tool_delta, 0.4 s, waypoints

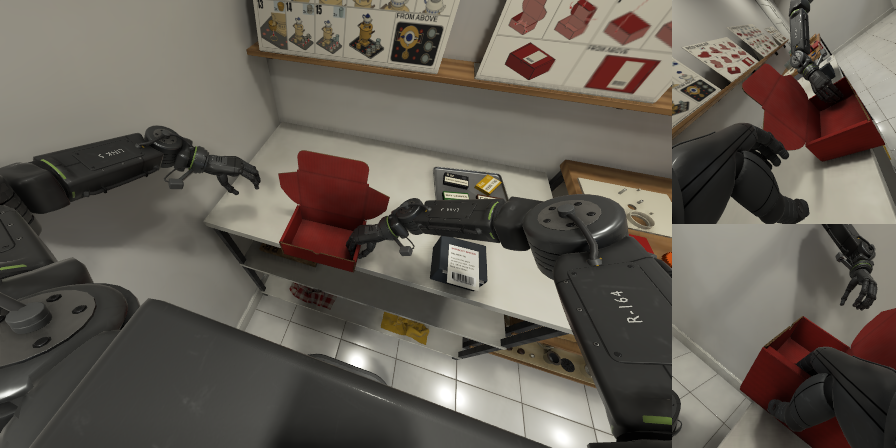R 62 614 319, -19 97 -18, -97 -16 19, 4, tips 15 32 103, 18 49 105, 3 49 105, -11 48 102, -23 49 91. L -250 482 455, 23 97 5, -95 24 -20, 48, tips 12 -9 104, 18 -70 105, 3 -70 105, -10 -71 102, -23 -72 92. Base. Head 18 55. Camera 1420, 0 82 57, 100 0 0

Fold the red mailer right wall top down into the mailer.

R502501500500500500496t498511496i500490496m500497498r500500500l500501500 L502501499500500500499t500499500i500500500m500500500r500500500l500500500 B521496500
